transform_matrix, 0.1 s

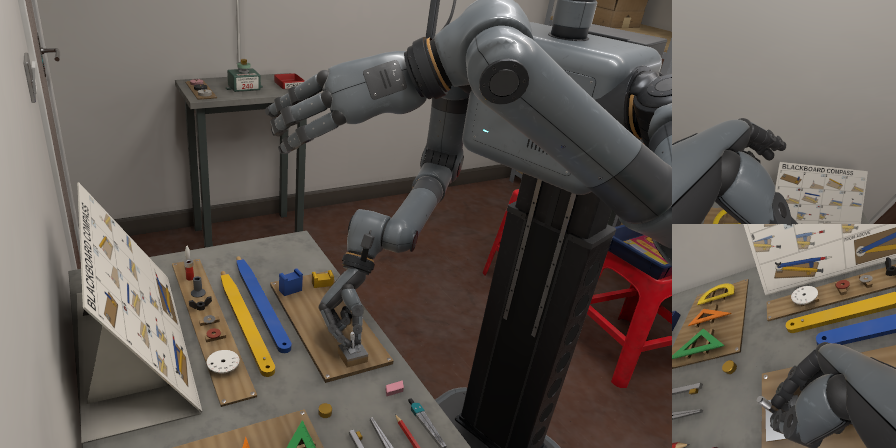R 440 -83 51, 16 75 -64, 75 -52 -42, 0, tips 16 38 123, 24 55 125, 6 45 65, -14 42 57. L 612 0 558, -10 -76 -64, -99 12 2, 96, tips 17 13 122, 29 -106 124, 6 -107 125, -18 -107 121. Camera 1057 527 791, -59 -64 -49, -76 65 6
right matrix: 0.645 0.746 0.162 0.440 0.412 -0.519 0.749 -0.083 0.644 -0.417 -0.642 0.051; gripper: 0.000; thumb: 0.016 0.038 0.123; index: 0.024 0.055 0.125; middle: 0.006 0.045 0.065; ring: -0.014 0.042 0.057
left matrix: -0.065 -0.992 -0.104 0.612 -0.633 0.122 -0.764 0.000 0.771 0.016 -0.636 0.558; gripper: 0.096; thumb: 0.017 0.013 0.122; index: 0.029 -0.106 0.124; middle: 0.006 -0.107 0.125; ring: -0.018 -0.107 0.121

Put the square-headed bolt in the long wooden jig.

right matrix: 0.614 0.765 0.192 0.441 0.394 -0.508 0.766 -0.083 0.684 -0.395 -0.614 0.049; thumb: 0.018 0.043 0.121; index: 0.024 0.049 0.123; middle: 0.006 0.044 0.064; ring: -0.014 0.042 0.058
left matrix: -0.065 -0.992 -0.105 0.612 -0.633 0.122 -0.765 0.001 0.772 0.016 -0.636 0.558
